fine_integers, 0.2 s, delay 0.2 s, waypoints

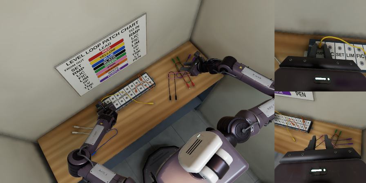R 498 -381 238, 67 25 -70, 34 -94 0, 29. L 649 153 65, 72 0 -70, 0 -100 0, 21. Base. Camera 140 148 1319, 34 -17 -93, -57 -82 -5
49817,-38124,23775,-27349,-4836,-11419,2862,64901,15268,6485,-28908,-12,-12256,2127,0,0,0

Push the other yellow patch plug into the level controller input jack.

49828,-38127,23720,-27348,-4837,-11414,2862,60724,14529,11485,-28961,-65,-12181,2926,-1,14,10
